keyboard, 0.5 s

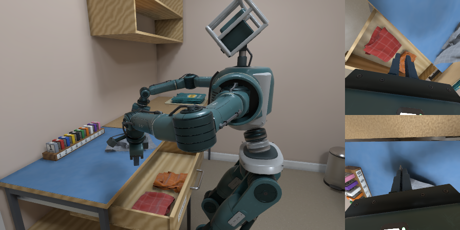R -236 422 1336, -27 96 9, 96 28 -7, 2. L -151 395 754, -10 91 39, -19 -40 90, 14. Base. Camera 1303, -1 27 96, 100 2 0

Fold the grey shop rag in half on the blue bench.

R> a6 w4 j1 x2 L> r5 w59 k2 q17 l4 z4
